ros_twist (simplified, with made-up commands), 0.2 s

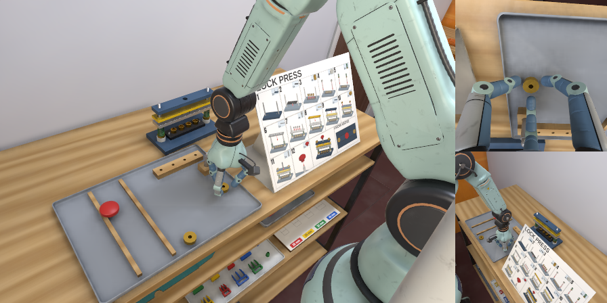R 393 48 29, 0 0 -100, 44 90 0, 39, tips 0 -28 146, 24 14 146, -24 14 147. Base. Camera -29 428 612, 57 -52 -64, -61 -79 9

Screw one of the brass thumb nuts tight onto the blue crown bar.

twist: {linear: {x: 0.001, y: 0.000, z: -0.037}, angular: {x: 0.00, y: 0.00, z: 0.00}}
gripper: {position: 0.040}
thumb: {thumb_x: 0.000, thumb_y: 0.000, thumb_z: 0.000}
index: {index_x: 0.000, index_y: 0.000, index_z: 0.000}
middle: {middle_x: 0.000, middle_y: 0.000, middle_z: 0.000}
cmd_vel: {linear: {x: 0.000, y: 0.000}, angular: {z: 0.00}}
